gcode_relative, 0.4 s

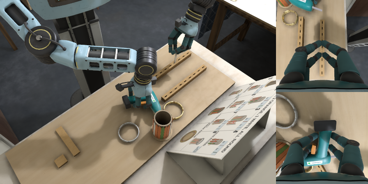R 466 75 58, -8 -12 -99, -99 11 7, 28, tips 18 -17 131, 19 28 131, -19 25 131, -19 -34 131. L 358 297 123, 14 -53 -84, -97 -26 0, 0, tips 19 5 131, 19 -7 132, -19 -7 131, -19 7 131. Base. Camera 893 -107 777, -52 23 -82, 43 90 -3

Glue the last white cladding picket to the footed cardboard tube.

T1 G91 G1 X0.0 Y0.0 Z0.0 A0.0 B0.0 C0.0 S13.8
T1 M100 (thumb) 0.1 -4.6 1.4
T1 M100 (index) 0.0 8.0 1.2
T1 M100 (middle) -1.0 8.4 2.7
T1 M100 (ring) -1.0 -6.8 0.3
T2 G91 G1 X13.9 Y-8.6 Z44.9 A-0.4 B-2.2 C-4.9 S0.0
